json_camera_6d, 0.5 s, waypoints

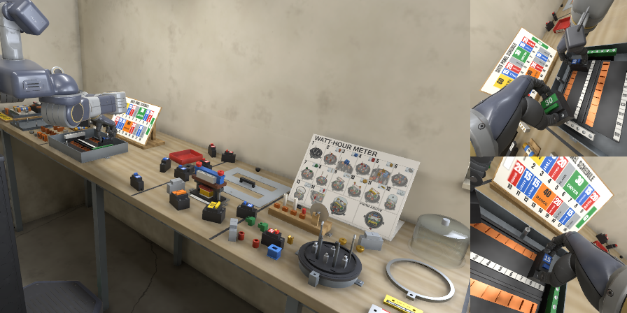R -663 -95 1808, -9 93 35, 64 -21 74, 39, tips 15 17 124, 24 70 125, 7 71 125, -10 43 56, -22 42 51. L -812 -217 1862, -8 93 35, -98 -1 -21, 39, tips 15 -19 124, 23 -73 125, 6 -73 125, -10 -43 56, -22 -42 51. Base. Camera 658, 9 -94 -34
{"right": {"position": [-0.663, -0.095, 1.808], "rotation": [-0.761, -0.293, 0.578, 0.642, -0.211, 0.738], "gripper": 0.039, "thumb": [0.015, 0.017, 0.124], "index": [0.024, 0.070, 0.125], "middle": [0.007, 0.071, 0.125], "ring": [-0.010, 0.043, 0.056], "little": [-0.022, 0.042, 0.051]}, "left": {"position": [-0.812, -0.217, 1.862], "rotation": [0.197, 0.356, -0.914, -0.977, -0.006, -0.213], "gripper": 0.039, "thumb": [0.015, -0.019, 0.124], "index": [0.023, -0.073, 0.125], "middle": [0.006, -0.073, 0.125], "ring": [-0.010, -0.043, 0.056], "little": [-0.022, -0.042, 0.051]}, "base": [0.000, 0.000, 0.000]}

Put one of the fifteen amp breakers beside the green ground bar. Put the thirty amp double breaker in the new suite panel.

{"right": {"position": [-0.662, -0.096, 1.807], "rotation": [-0.761, -0.292, 0.579, 0.642, -0.212, 0.737], "gripper": 0.047, "thumb": [0.015, 0.012, 0.124], "index": [0.025, 0.076, 0.125], "middle": [0.007, 0.076, 0.125], "ring": [-0.010, 0.042, 0.057], "little": [-0.021, 0.041, 0.052]}, "left": {"position": [-0.812, -0.218, 1.861], "rotation": [0.197, 0.356, -0.913, -0.977, -0.005, -0.213], "gripper": 0.024, "thumb": [0.017, -0.039, 0.119], "index": [0.022, -0.062, 0.123], "middle": [0.006, -0.064, 0.123], "ring": [-0.010, -0.043, 0.056], "little": [-0.021, -0.041, 0.051]}, "base": [0.000, 0.000, 0.000]}
